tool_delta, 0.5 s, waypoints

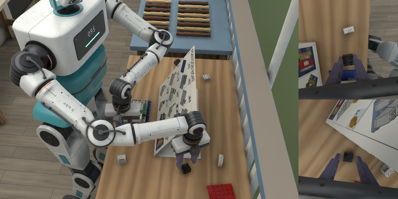R 131 1018 663, -3 100 7, 93 0 38, 51. L -111 1000 787, 0 100 -1, -100 0 -2, 30. Base. Camera 1067, -1 71 70, 100 1 0

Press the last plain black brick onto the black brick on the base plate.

R500500500 L420469486499499512490 B500500500
